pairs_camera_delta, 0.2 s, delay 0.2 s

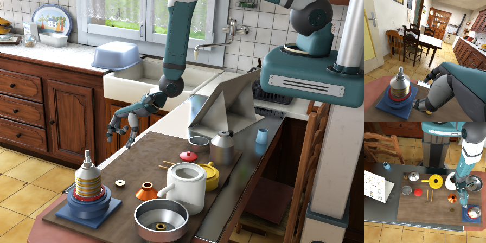R -194 60 1181, -27 96 -1, -87 -24 43, 35, tips 15 12 124, 15 81 125, 6 44 74. Camera 750, 6 -92 -39

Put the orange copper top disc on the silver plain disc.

position x=+49 y=+62 z=+55 rotation rx=+1.4 ry=+1.8 rz=-0.3 grip=+1 thumb thumb_x=+0 thumb_y=+0 thumb_z=+0 index index_x=+0 index_y=+0 index_z=+0 middle middle_x=+0 middle_y=+0 middle_z=+0
